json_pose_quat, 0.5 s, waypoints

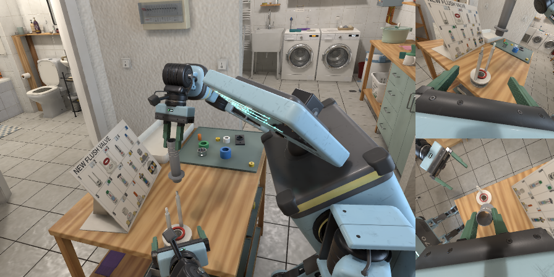R 496 -86 1150, 13 32 -94, 92 -40 0, 31. L 468 114 978, 28 -91 -30, -95 -30 2, 110. Base. Camera 327 641 1553, 7 -88 -47, -100 -5 -6
{"right": {"position": [0.496, -0.086, 1.150], "rotation": [0.099, -0.822, -0.541, -0.147], "gripper": 0.031}, "left": {"position": [0.468, 0.114, 0.978], "rotation": [0.356, 0.653, -0.473, 0.473], "gripper": 0.110}, "base": [0.000, 0.000, 0.000]}

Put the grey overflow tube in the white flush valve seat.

{"right": {"position": [0.508, -0.022, 1.149], "rotation": [0.109, -0.779, -0.601, -0.141], "gripper": 0.019}, "left": {"rotation": [0.362, 0.649, -0.470, 0.477]}}
